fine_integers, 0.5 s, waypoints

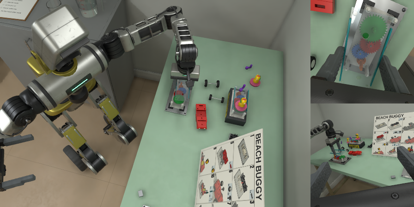R 308 -276 311, 48 87 -7, 87 -48 4, 110. L 367 329 81, 0 0 -100, -81 -59 0, 58. Base. Camera 718 -197 961, -37 37 -85, 72 69 -1
30771,-27593,31116,-16258,-10029,-15534,11000,36726,32876,8106,-28022,14161,41,5828,0,0,0

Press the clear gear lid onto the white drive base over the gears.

30740,-27598,31118,-16259,-10026,-15539,11000,36171,32037,7075,-27062,16018,68,4796,43,-2,-2
